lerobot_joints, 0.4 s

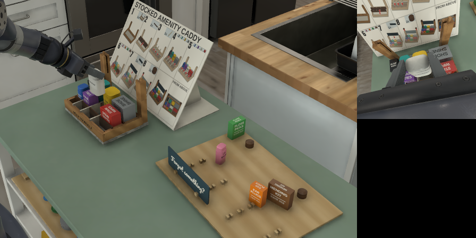R joints -47 52 71 -65 38 -86, 596 392 186, 76 -1 -65, 0 -100 0, 48. Torso joints 575. Base. Camera -37 -793 963, 51 63 -59, 78 -63 0
{"j1.pos": -47.0, "j2.pos": 51.9, "j3.pos": 70.6, "j4.pos": -64.7, "j5.pos": 38.4, "j6.pos": -86.2, "grip.pos": 44, "t1.pos": 574.5, "forward.pos": 0.0, "left.pos": 0.0, "turn_left.pos": 0.0}

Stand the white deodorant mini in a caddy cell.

{"j1.pos": -47.0, "j2.pos": 54.1, "j3.pos": 70.9, "j4.pos": -67.5, "j5.pos": 37.4, "j6.pos": -82.7, "grip.pos": 42, "t1.pos": 574.5, "forward.pos": 0.0, "left.pos": 0.1, "turn_left.pos": 0.0}
